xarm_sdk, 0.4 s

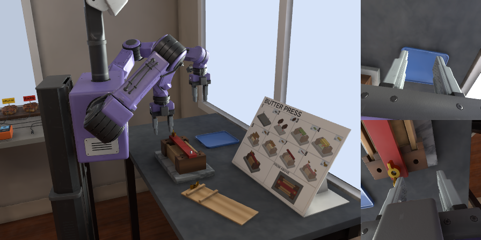R 272 132 120, 0 -1 -100, -98 -17 0, 54. L 479 363 181, 0 0 -100, 97 23 0, 44. Base. Camera 163 -1246 651, 13 93 -33, 99 -14 -3
right.set_servo_cartesian([272.4, 132.1, 120.0, -179.9, -0.3, -80.0])
right.set_gripper_position(487)
left.set_servo_cartesian([479.0, 362.6, 181.2, -180.0, 0.1, 103.1])
left.set_gripper_position(397)
base.move(0.0, 0.0, 0.0)

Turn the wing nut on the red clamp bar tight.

right.set_servo_cartesian([301.4, 109.2, 119.6, -179.9, 0.1, -79.8])
left.set_servo_cartesian([480.1, 361.3, 181.3, -180.0, 0.0, 103.1])
base.move(0.1, 0.0, 0.0)
